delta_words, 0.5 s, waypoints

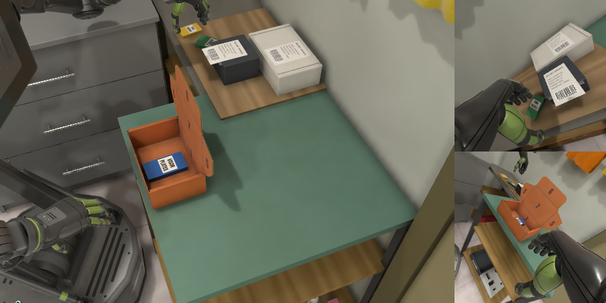R -304 827 488, 13 98 17, 60 -21 77, 70, tips 15 4 125, 21 89 126, 4 89 125, -13 90 122, -27 91 109. L -115 815 1152, 1 100 3, -87 3 -48, 66, tips 15 -6 124, 21 -87 125, 4 -88 125, -13 -88 122, -27 -90 109. Base. Camera 1728, -1 77 64, 100 1 0

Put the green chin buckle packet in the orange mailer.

R right 1 tipaway 0 close 1t500501500i500500500r500500500l500500500 L right 51 down 33 away 82 tipnear 2 ccw 34 open 1t500500500i500500500m500500500r500500500l500500500
